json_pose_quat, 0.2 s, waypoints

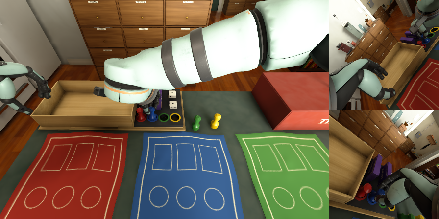R 572 45 65, 0 1 -100, 94 -35 0, 15, tips 12 23 104, 18 50 106, 3 51 106. L 493 278 171, 0 0 -100, -98 17 0, 35, tips 12 -15 104, 18 -63 106, 3 -63 105. Base. Head 0 28. Camera 267 2 401, 66 0 -75, 0 -100 0
{"right": {"position": [0.572, 0.045, 0.065], "rotation": [0.003, -0.821, -0.571, -0.001], "gripper": 0.015, "thumb": [0.012, 0.023, 0.104], "index": [0.018, 0.050, 0.106], "middle": [0.003, 0.051, 0.106]}, "left": {"position": [0.493, 0.278, 0.171], "rotation": [0.000, 0.642, -0.766, 0.003], "gripper": 0.035, "thumb": [0.012, -0.015, 0.104], "index": [0.018, -0.063, 0.106], "middle": [0.003, -0.063, 0.105]}, "base": [0.000, 0.000, 0.000], "head": [0.002, 0.488]}

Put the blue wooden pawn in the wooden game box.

{"right": {"gripper": 0.019, "thumb": [0.013, 0.021, 0.104], "index": [0.018, 0.052, 0.106], "middle": [0.003, 0.054, 0.106]}, "left": {"position": [0.494, 0.278, 0.171], "index": [0.018, -0.064, 0.106], "middle": [0.003, -0.062, 0.105]}}
